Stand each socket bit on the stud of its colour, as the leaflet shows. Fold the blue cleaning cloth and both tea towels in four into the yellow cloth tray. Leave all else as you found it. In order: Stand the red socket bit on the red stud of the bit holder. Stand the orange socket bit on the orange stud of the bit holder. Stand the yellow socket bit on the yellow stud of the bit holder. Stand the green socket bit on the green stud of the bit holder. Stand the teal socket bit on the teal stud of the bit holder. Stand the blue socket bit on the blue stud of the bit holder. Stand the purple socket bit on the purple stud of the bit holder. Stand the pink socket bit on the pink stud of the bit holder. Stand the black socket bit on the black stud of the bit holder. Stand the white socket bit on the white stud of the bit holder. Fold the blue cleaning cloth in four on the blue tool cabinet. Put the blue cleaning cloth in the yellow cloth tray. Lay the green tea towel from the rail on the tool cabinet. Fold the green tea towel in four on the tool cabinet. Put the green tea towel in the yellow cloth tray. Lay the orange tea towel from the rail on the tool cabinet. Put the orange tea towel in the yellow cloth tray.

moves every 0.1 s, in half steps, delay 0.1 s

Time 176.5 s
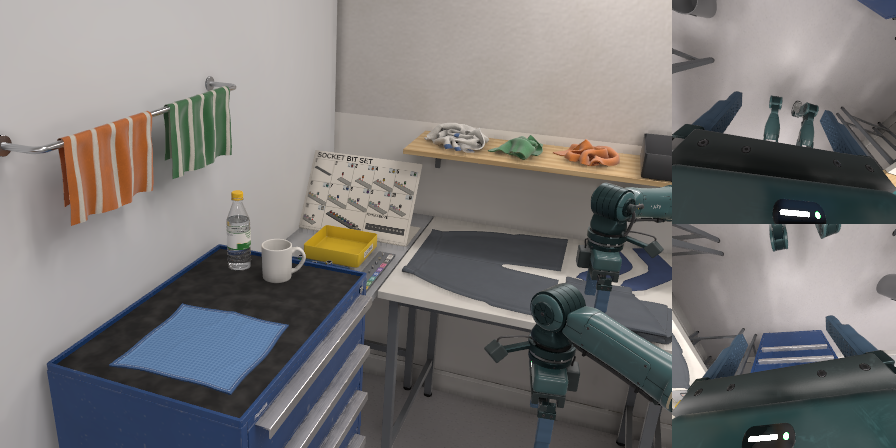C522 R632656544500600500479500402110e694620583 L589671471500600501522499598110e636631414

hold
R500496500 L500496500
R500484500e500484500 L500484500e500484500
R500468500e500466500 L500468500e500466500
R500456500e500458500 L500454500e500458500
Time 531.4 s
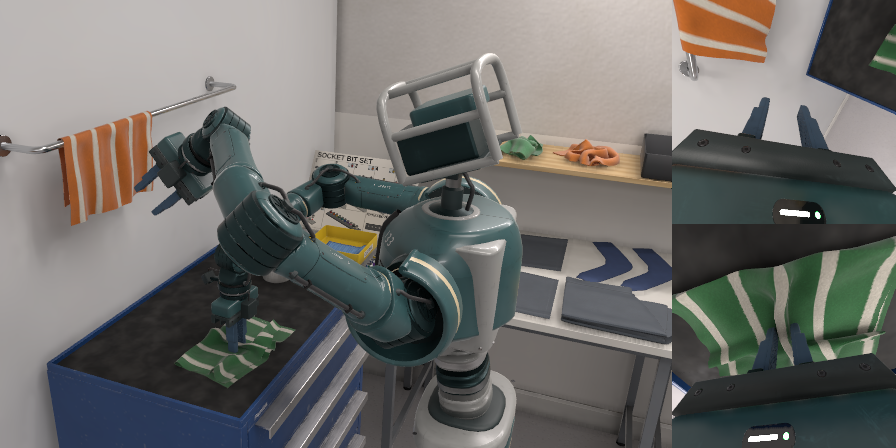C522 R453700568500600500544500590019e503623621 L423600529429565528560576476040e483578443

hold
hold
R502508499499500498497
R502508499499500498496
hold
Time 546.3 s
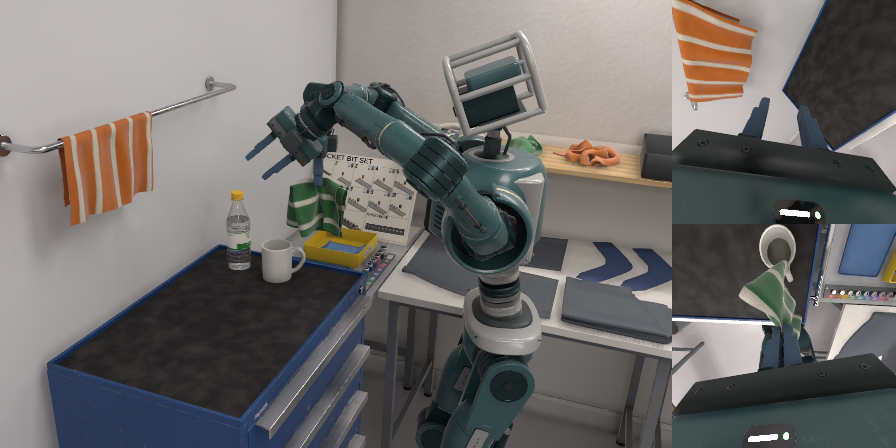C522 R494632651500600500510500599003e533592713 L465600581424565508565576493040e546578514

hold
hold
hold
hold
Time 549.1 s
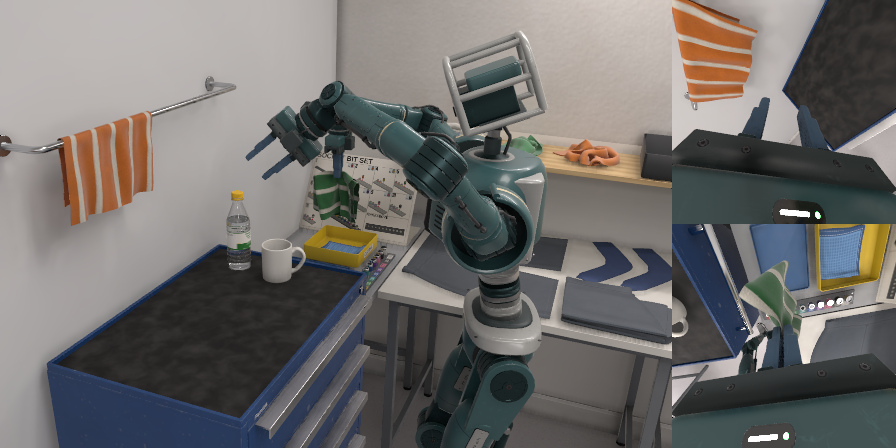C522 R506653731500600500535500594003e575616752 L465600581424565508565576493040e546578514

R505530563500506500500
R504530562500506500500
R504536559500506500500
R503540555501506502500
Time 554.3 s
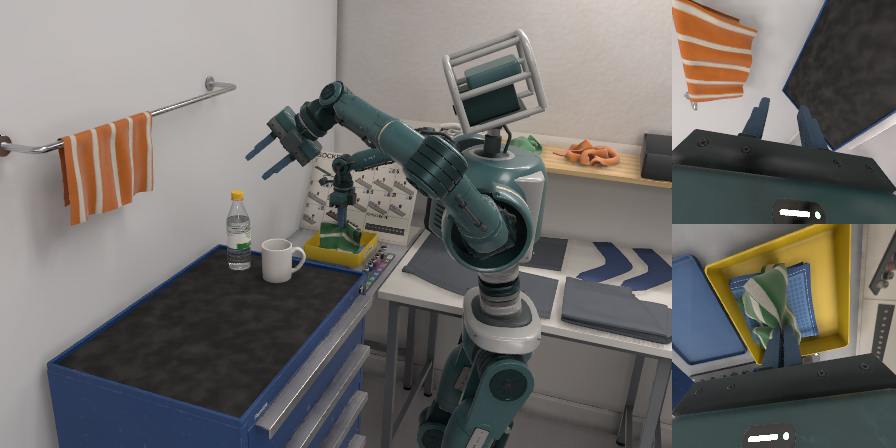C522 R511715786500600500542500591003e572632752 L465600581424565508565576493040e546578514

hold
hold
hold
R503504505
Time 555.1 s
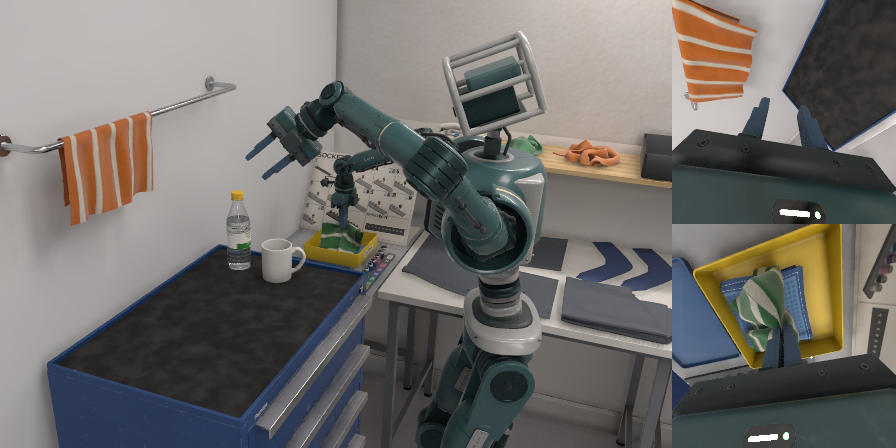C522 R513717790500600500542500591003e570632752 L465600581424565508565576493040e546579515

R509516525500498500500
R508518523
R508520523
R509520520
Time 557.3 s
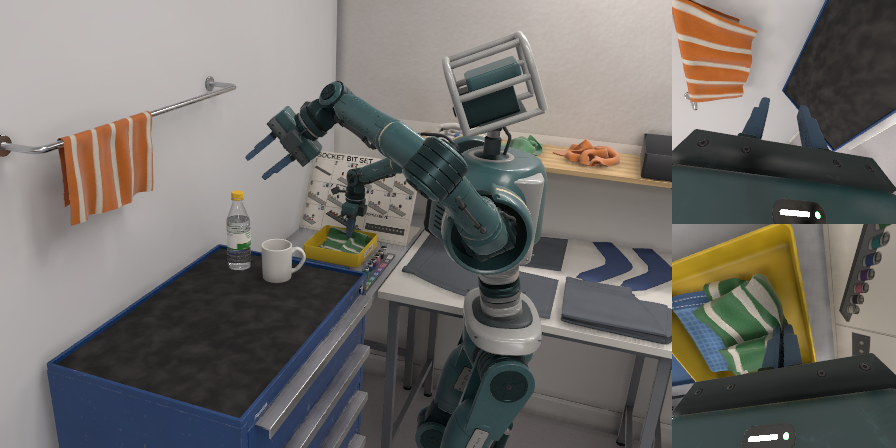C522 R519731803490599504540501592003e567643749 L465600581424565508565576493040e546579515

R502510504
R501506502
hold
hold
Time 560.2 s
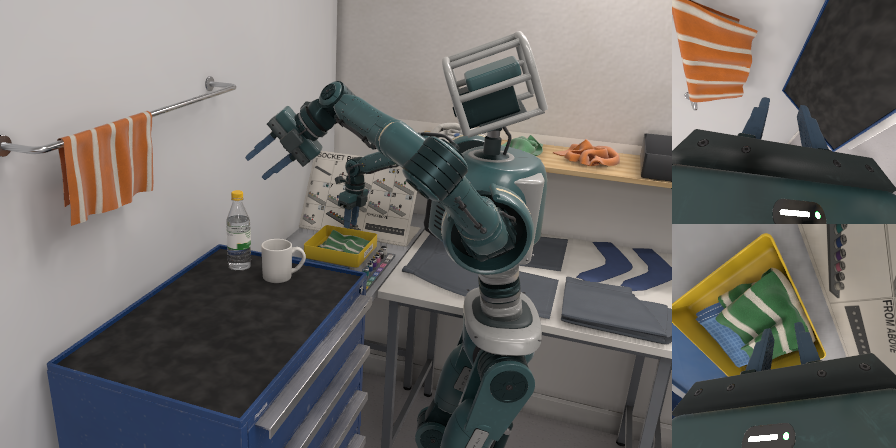C522 R519721801494600503563501578030e572636752 L465600581424565508565576493040e546579515

R495498482498532496504
R495498482496532497500
R495498482495532496503
R495498482495534496500
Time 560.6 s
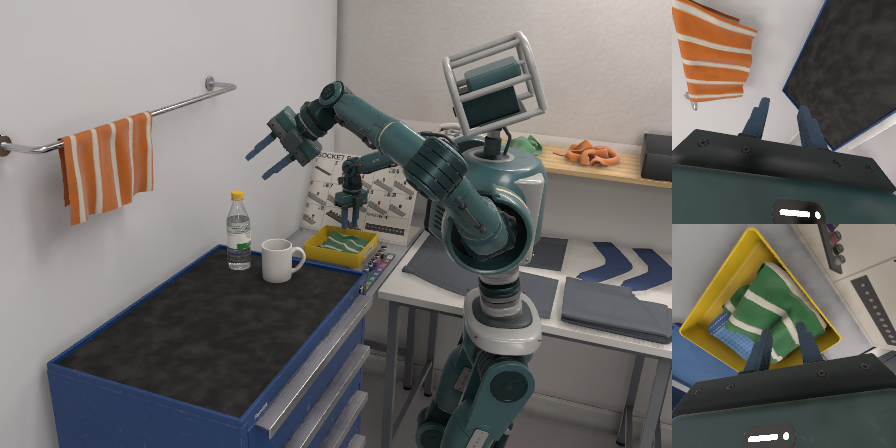C522 R518720798497600502580501560037e572635752 L465600581424565508565576493040e546579515

R495500482495534496500
R495502482498532496500e490490499
R493502483499532498503e495488498
R493502483500532500500e501496502
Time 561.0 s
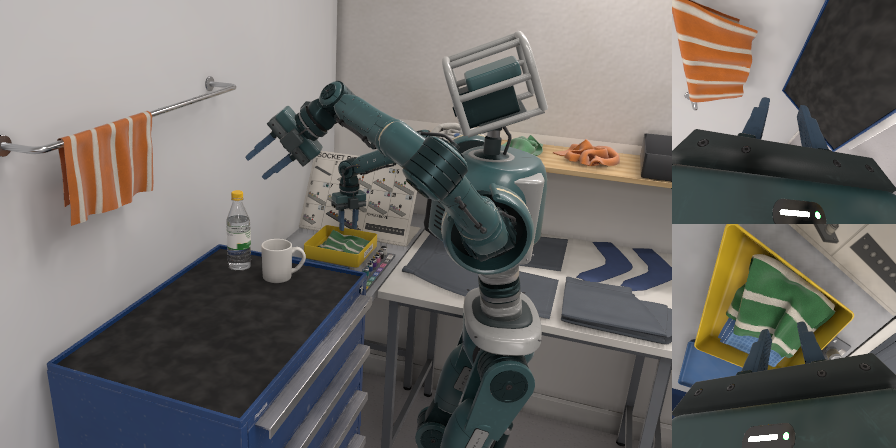C522 R517720794500600500593500537040e570634751 L465600581424565508565576493040e546578515

R496504484500532500500
R494506485500534500500
R493506483500534500504
R493506483499532498500
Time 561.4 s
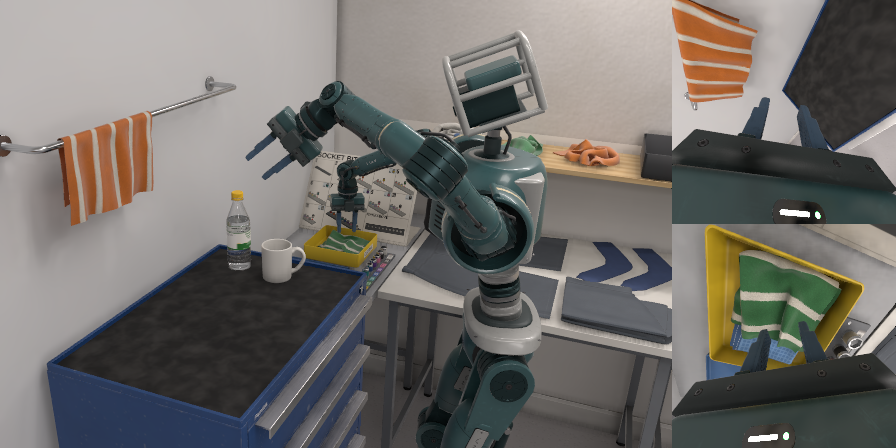C522 R515721790500600500599500512044e570633752 L465600581424565508565576493040e546578514

R494504485500532500500
R494506485500534500500
R494506485500534500503
R493506483500532500500
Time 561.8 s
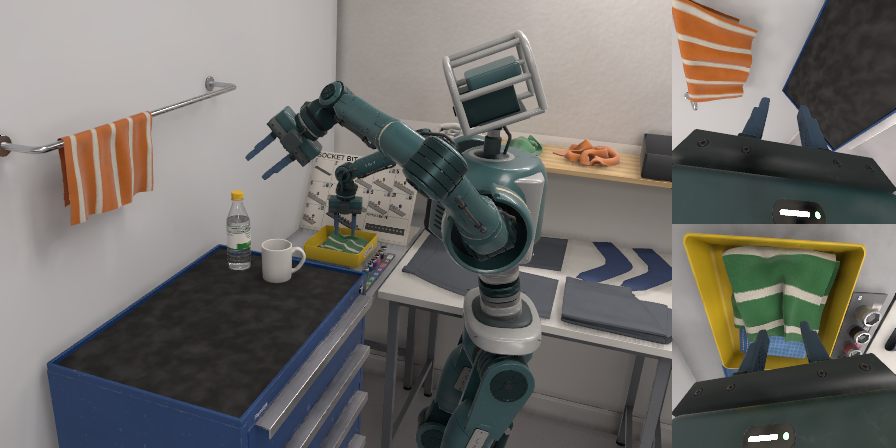C522 R514723787501600500599500487047e570633752 L465600581424565508565576493040e546578514

R494504485500532500500
R496504488500526500500
R497504490500518500500
R499502494500510500500
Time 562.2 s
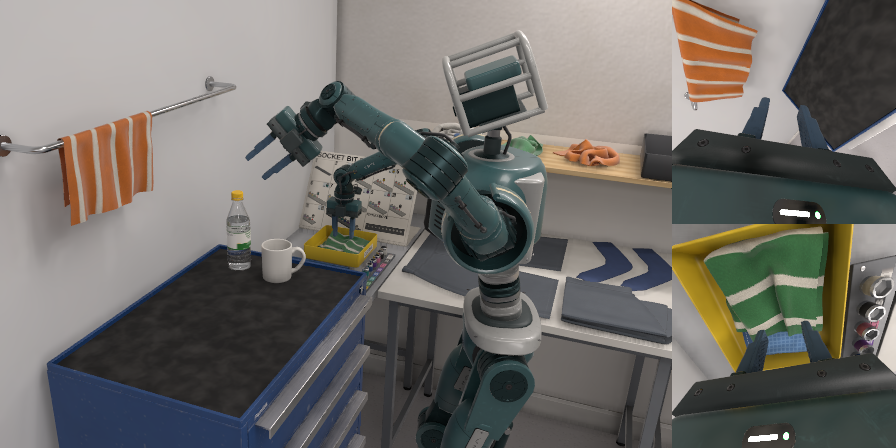C522 R513724784500600500594500466047e570633752 L465600581424565508565576493040e546578514

R499500498
hold
hold
R500506500
R500512500500500500503
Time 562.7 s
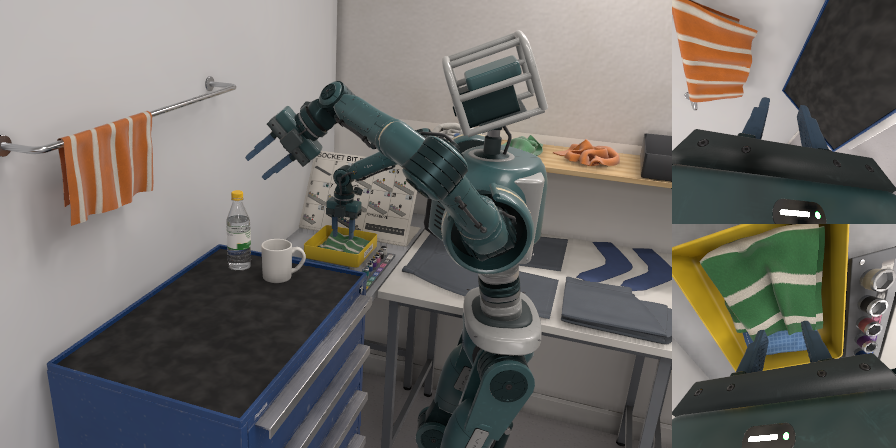C522 R512724783500600500593500463047e570633752 L465600581424565508565576493040e546578514

R501520502
R503524501498500501500
R503526501
R503528501500502500503
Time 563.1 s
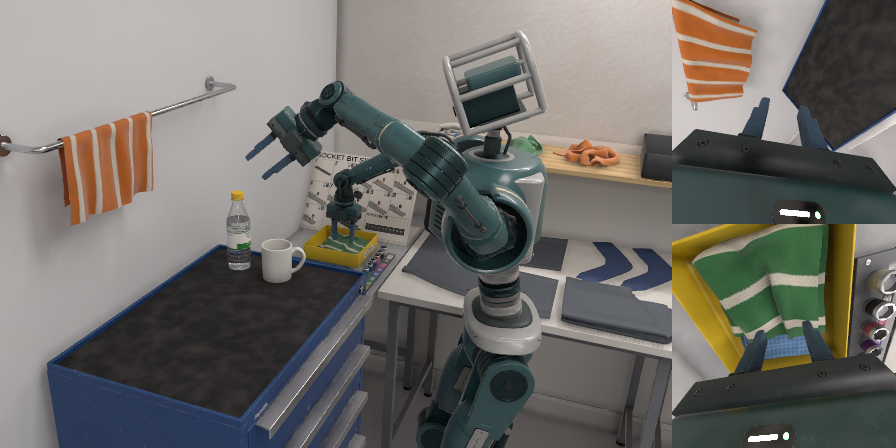C522 R513728783500600500593500463050e569635751 L465600581424565508565576493040e546578514

R502528499
R501526502
R501526502
R500528500
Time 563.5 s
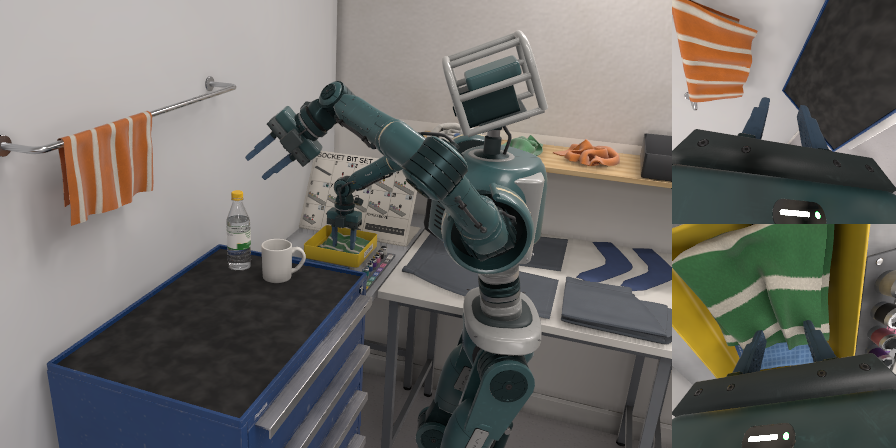C522 R513734784500600500593500462053e566638750 L465600581424565508565576493040e546578514

R500522500
R500516500
hold
hold
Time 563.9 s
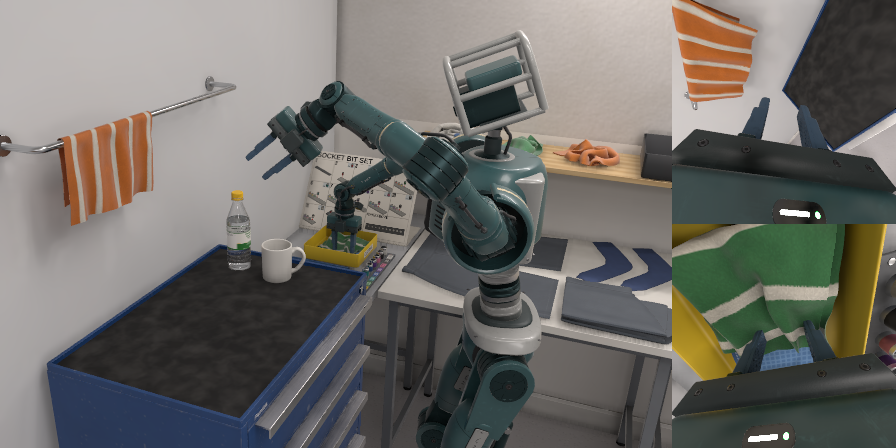C522 R513737784500600500593500462053e564641748 L465600581424565508564576493040e546578514

hold
R500510500
R500508500498500501504
hold
R498508501500500500506
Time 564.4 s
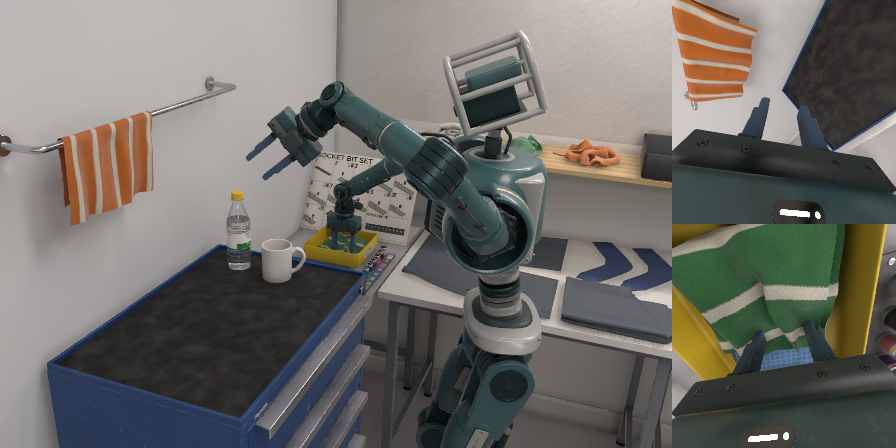C522 R513737784500600499593499462055e564641748 L465600581424565508565576493040e546578514

R497508499
R498510501500500500504
R496508502
R496508500
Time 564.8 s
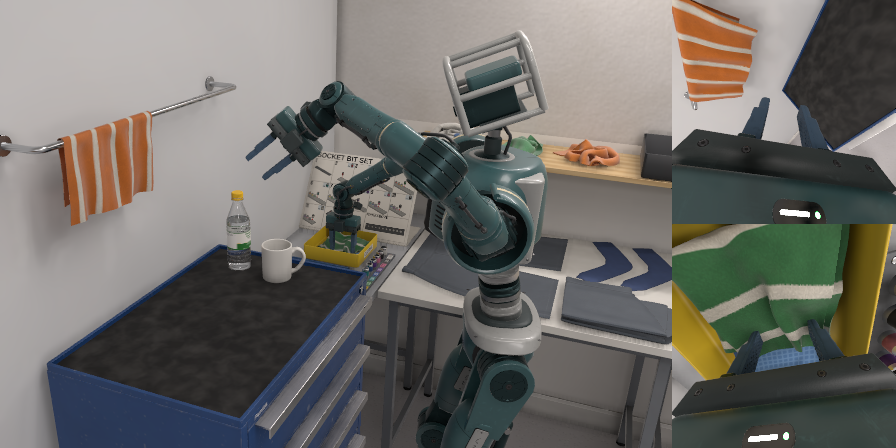C522 R512737784500600500592500462065e563642748 L465600581424565508565576493040e546578514

hold
hold
hold
R498508501500500500504
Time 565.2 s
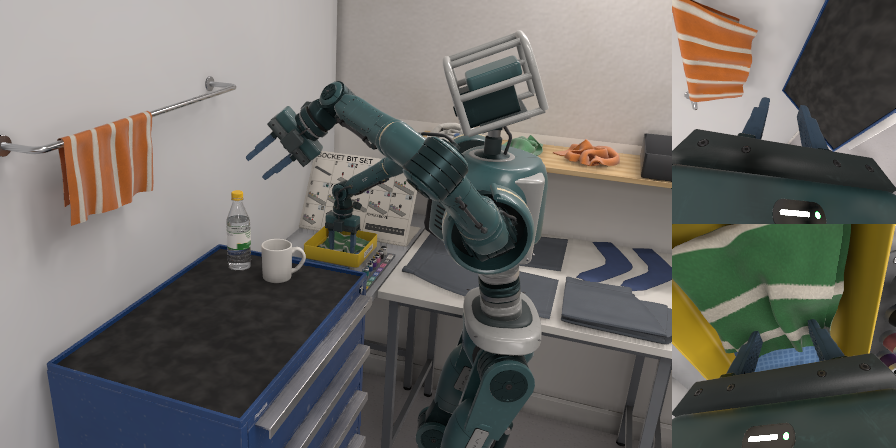C522 R512737784500600499592499462065e563642747 L465600581424565508564576493040e546578514

R496508502500500500508
R496508500
R496508500500500500505
hold
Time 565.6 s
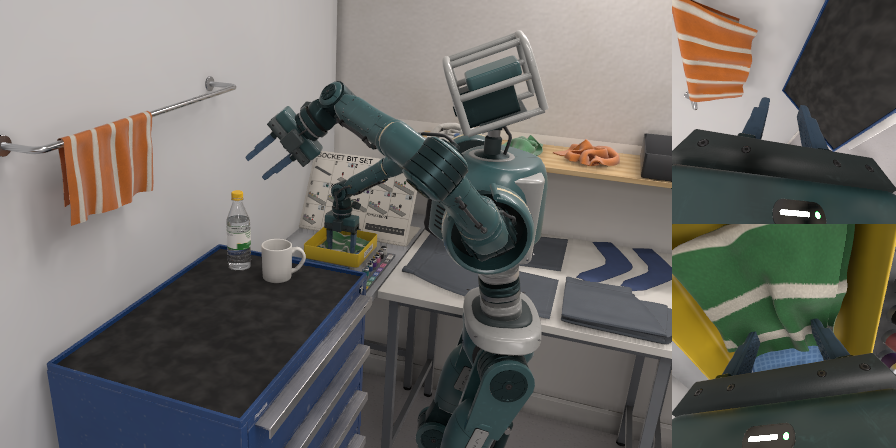C522 R511737784500600500592499462076e562642747 L465600581424565508564576493040e546578514

R496508502500498500504
hold
R496510502500500500505
R496510500
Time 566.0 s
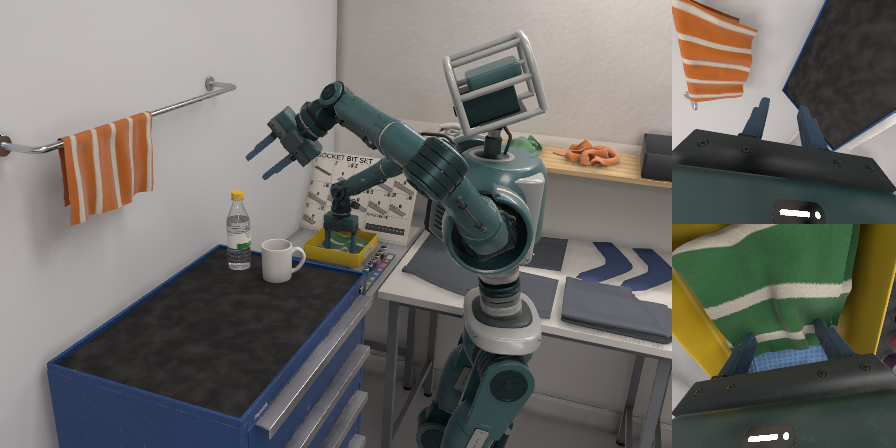C522 R510737785500600500593500462084e561643746 L465600581424565508564576493040e546578514

R496508500
hold
hold
hold
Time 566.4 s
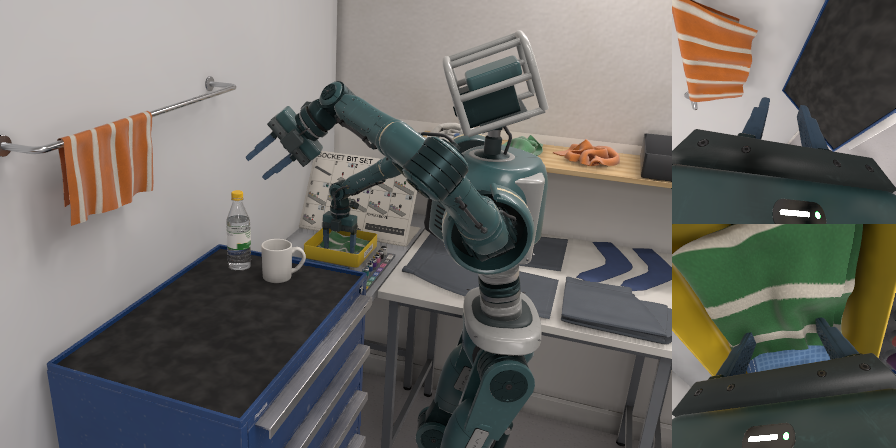C522 R509737785500600500593500462085e560644746 L465600581424565508564576493040e546578514

R500510500500500500504
hold
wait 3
R502504499
R502498499
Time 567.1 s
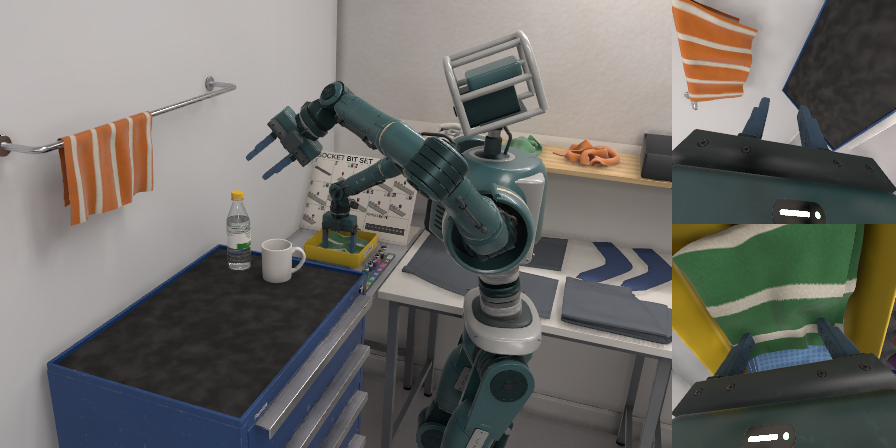C522 R509737785500600500592500462088e560644746 L465600581424565508564576493040e546578514

R502490499
R502478499500500500496
R501468497
R501462497500500500492
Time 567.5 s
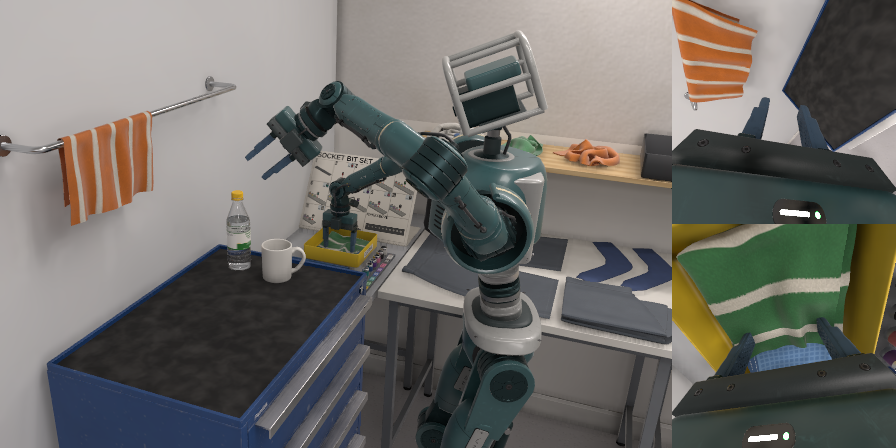C522 R509735785500600500593500462084e562641747 L465600581424565508565576493040e546578514

R501450493
R501434490499500498493
R500426484e533454514
R500426479498500501494
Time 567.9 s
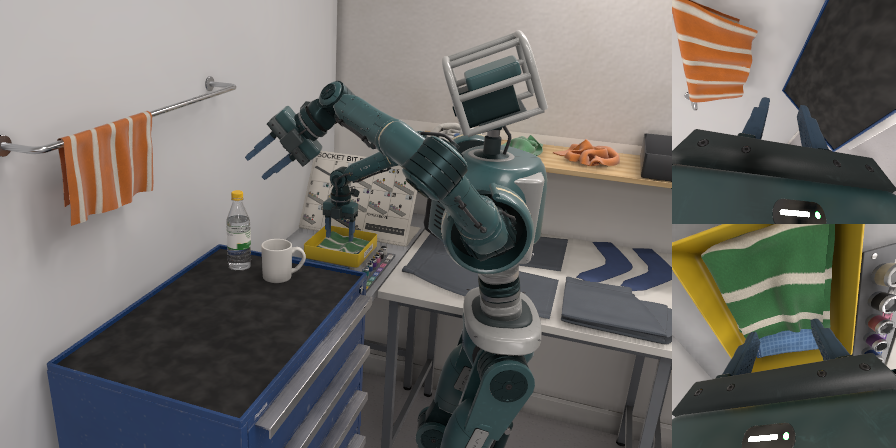C522 R510723784500600500592500462069e567634751 L465600581424565508565576493040e546578514

R500430475
R500432475499500498497
R499442478
R499456482500500500500
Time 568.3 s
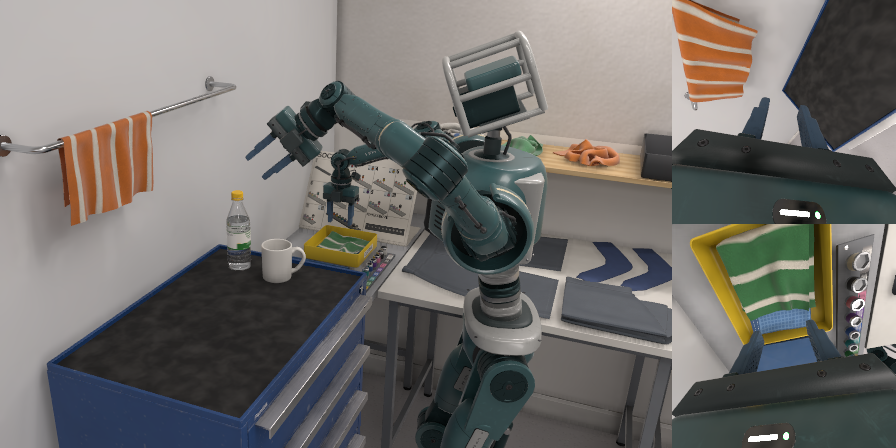C522 R510707778500600499592500462060e575627753 L465600581424565508565576493040e546578514

R499476489
hold
hold
hold
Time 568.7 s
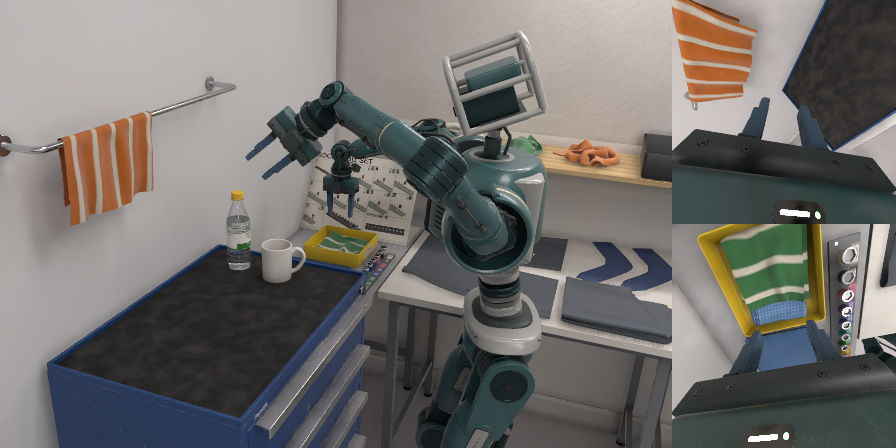C522 R509701776500600500592500462060e578625754 L465600581424565508565576493040e546578514

hold
R499484485501498502500 L498500501
R496464471503498505497 L497498504501500502500
R492444456503498510500 L496496505500500504500
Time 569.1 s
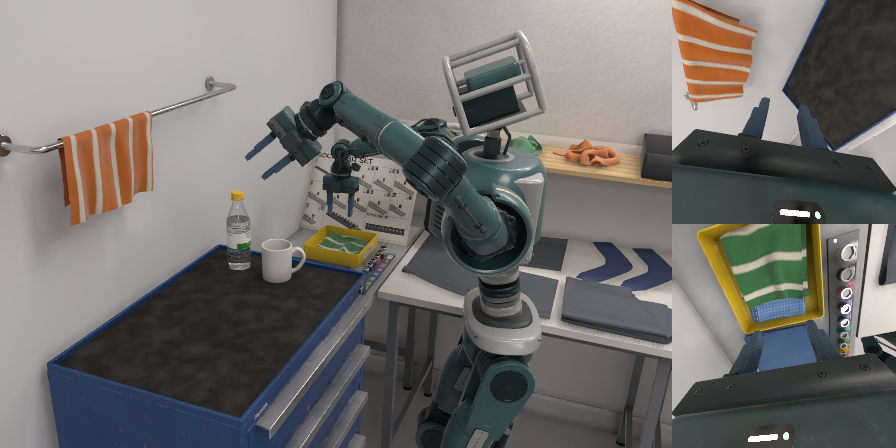C522 R509699774499600500593501463060e579625754 L464600581424565508564576493040e546578515

R490430444503496510500 L494496506500500504500
R487424439504496512500 L493496508500500504500
R488424436504496512496 L493496508500498504500
R488424436504496512500 L492496506500498504500
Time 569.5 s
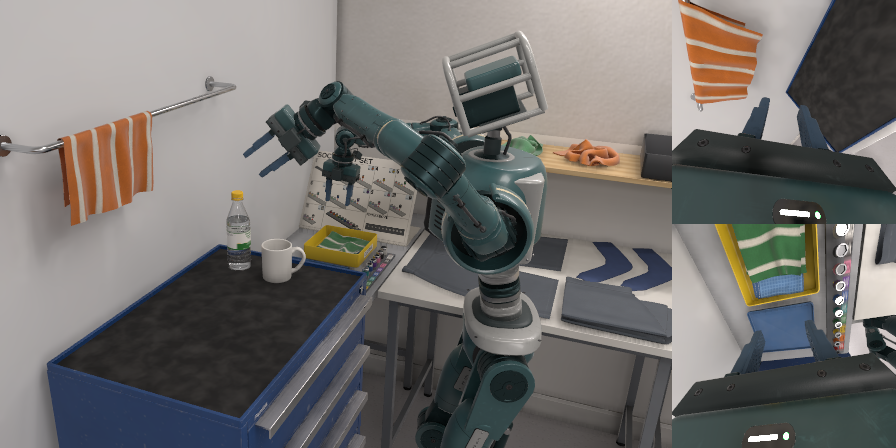C522 R507683761490599503593510465053e586624755 L463599583422562508562578494040e545578515

R489424438504496512500 L492496506500500504500
R486424437503496510500 L494496506500500504500
R486424437503494510497 L492494506501500506500
R484424436504494512500 L491494509501500506500
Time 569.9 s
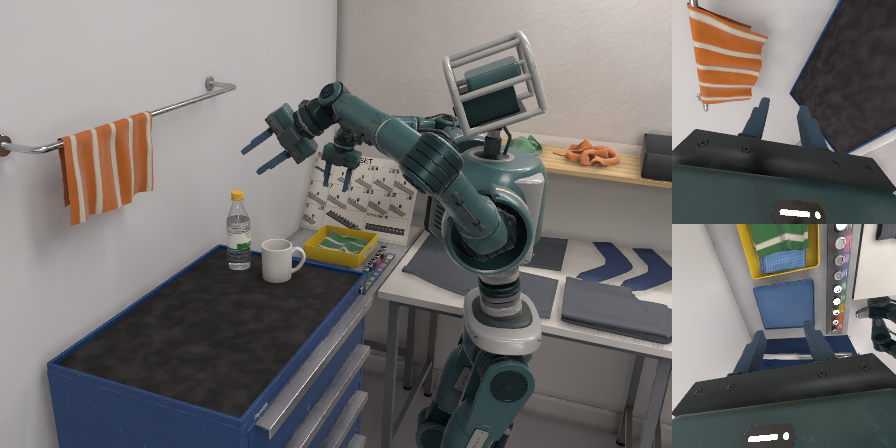C522 R504666747481598506593520469050e588623755 L462597584420559507559581494040e544577517

R481426435505496513500 L492494511500500504500
R474430435505496518500e479474495 L491492512501500506500
R467432434504496525500e478470493 L487490514501500511500
R461432432505494527500 L485488515501500511500
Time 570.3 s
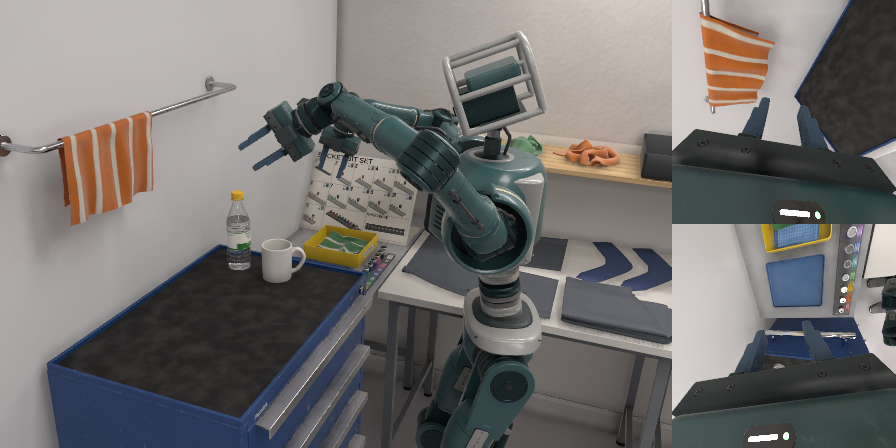C522 R499650733469595509591533473050e584619754 L459596587417555508555583495040e543577518

R459434431505494527497 L484488517501500511500
R458434434505494527500 L484488517501500511500
R457432432506496528500 L484488517501500511500
R459432431505496527500 L484488517502500512500
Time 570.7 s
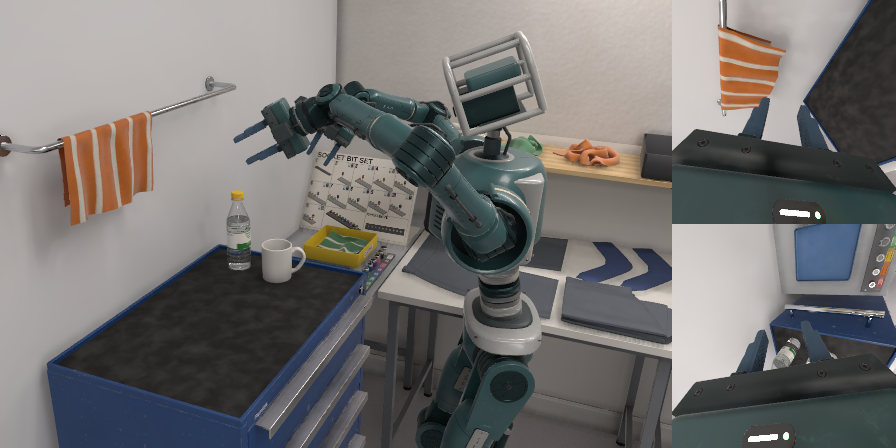C522 R490635718450586512583552478047e577612752 L456593590413548508548588495040e542576521

R459432431505494527500 L484488517502500512500
R460434433505494527500 L486490517501500511500
R459432431506494528500e461460473 L487488518501500511500
R460432433506496528497e461458469 L486486517501500511500
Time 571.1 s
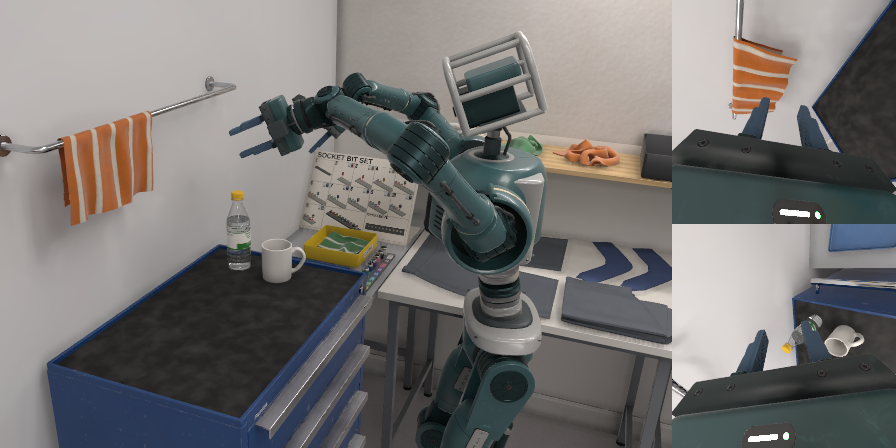C522 R480620703433573513571569484047e567605748 L453591594409540508540592497040e540575524

R461432432505496527500e460458464 L484488517499500512500
R459434431507494526500 L483488518499500512500e482506512
R454438432506494528500 L484488520502500512500e478512510
R447442431505494531500 L483488523503500514500e474516511
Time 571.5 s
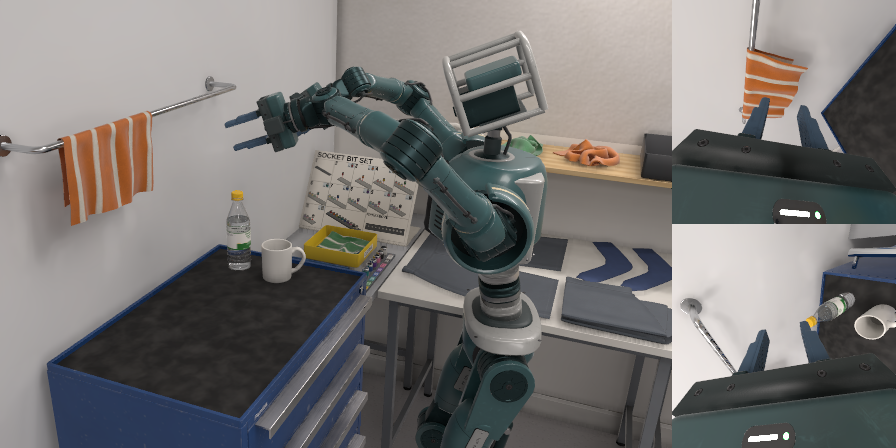C522 R471605687419557514556582490044e559595740 L449588598406532508532595497040e537575527

R444446430506494536500 L482488526502500517500e471520513
R442452434504496537500 L482488526501500518500e466526514
R441454432504494537497 L481488528501500518500e459536513
R440454430504494537497 L480486531502500517500e454542516
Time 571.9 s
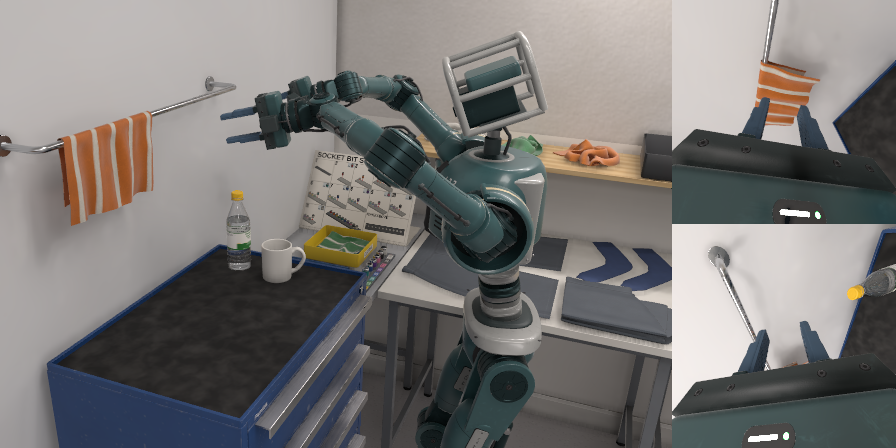C522 R459593672406533512533594495044e549590730 L445585604402520509520598498040e530579530

R442456434505494534500e444512451 L481488528502500517500e459542517
R453464446504496528500e451522460 L486490521501500515500e471534513
R467474463502498521500e470512470 L491494516501500511500e481524510
R486486483502498512500 L496494509501500506500e489512506
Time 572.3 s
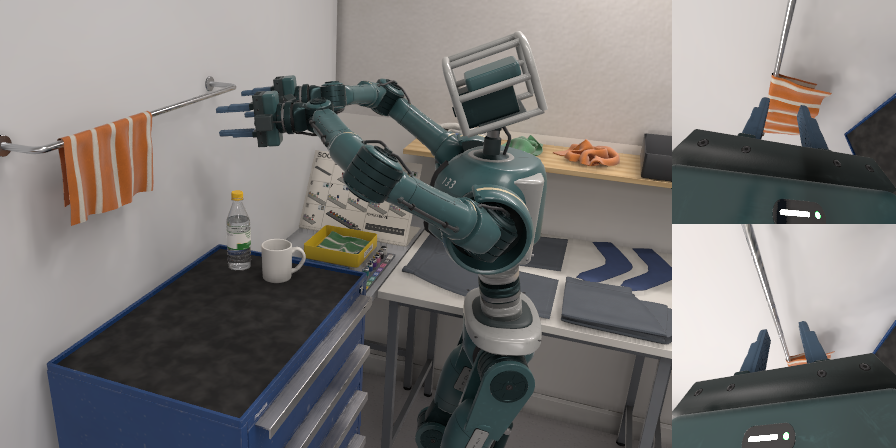C522 R447584659401511510511599499041e538591719 L441583609401509509509600499040e522587534

R497496495
hold
hold
hold
hold
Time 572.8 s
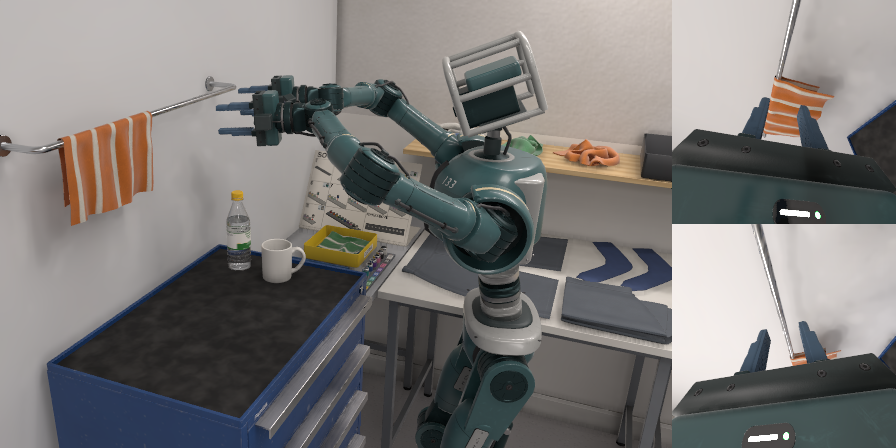C522 R446583657401507509507600500041e536591717 L441582610401507509507600500040e520589535

B500501500
B500503499
B501506498
B502509496
B502512495
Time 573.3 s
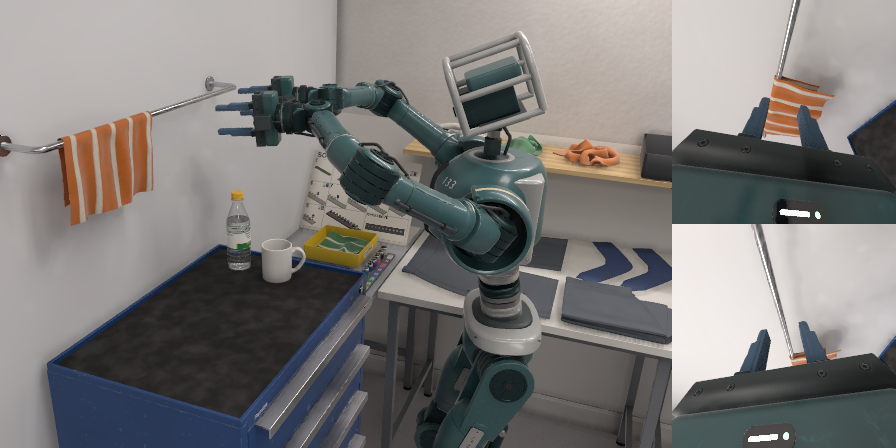C522 R446583657401507509507600500041e536591716 L441582609401507509507600500040e520589534

B502515494
B503519493
B504521492
B504523491
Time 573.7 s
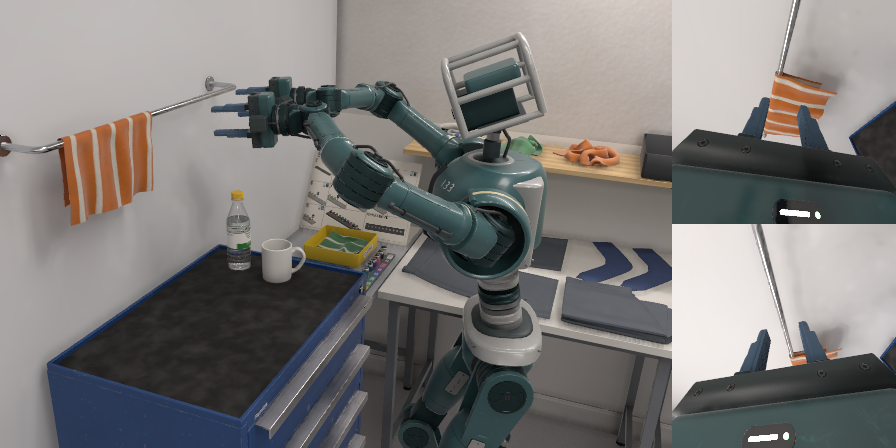C522 R445583653401507511507600499041e536591711 L439582606401507511507600499040e517589529

B504526490
B504528489
B505530488
B505532488
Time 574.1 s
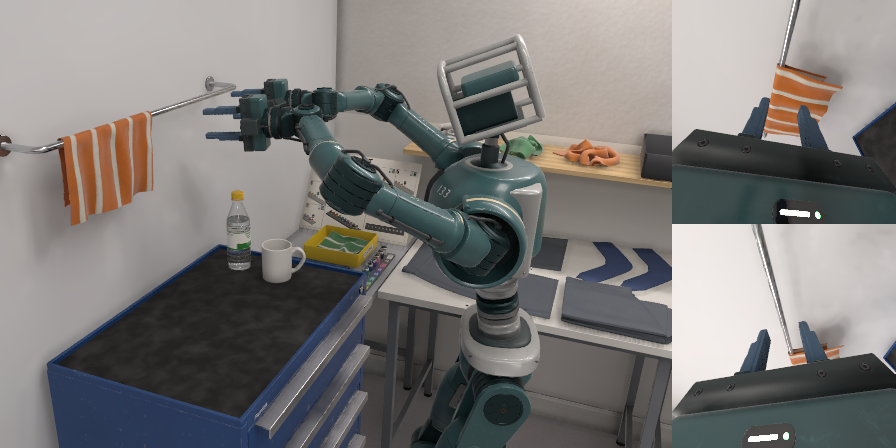C522 R443583647401507514507600499041e536591702 L436582600401507514507600499040e511589520

B505534487
B506535486
B506536486
B506538486
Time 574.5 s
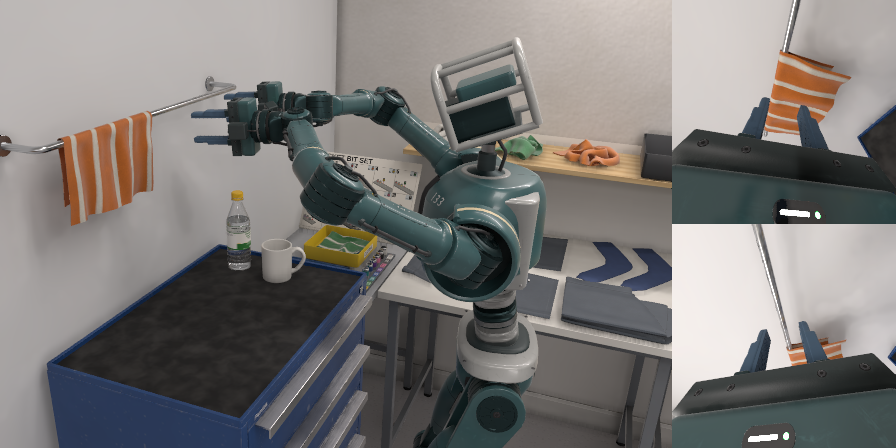C522 R440583638402507518507600499041e536591690 L431582592402507518507600499040e503589510

B506538486
B507538485
B507538485
B506539485
